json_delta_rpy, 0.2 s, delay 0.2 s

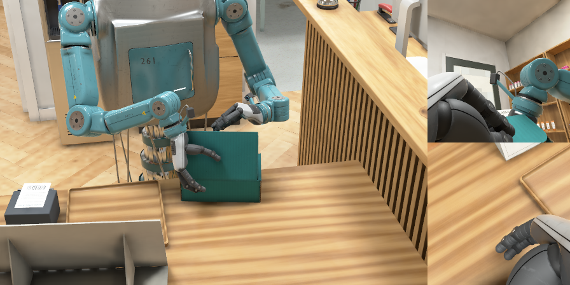R 502 44 914, 21 78 -58, 47 -60 -65, 80, tips 15 -1 124, 21 94 126, 4 95 126. L 393 100 991, 9 -91 -41, -57 29 -77, 0, tips 13 -41 124, 21 -49 125, 4 -52 124. Base. Camera 1937 -327 1913, -83 22 -52, 27 96 -1

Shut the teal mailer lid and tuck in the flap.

{"right": {"grip": 0.85}, "left": {"position": {"x": 1.7, "y": 1.7, "z": 17.1}, "index": {"index_x": 1.0, "index_y": -2.7, "index_z": 1.2}}}
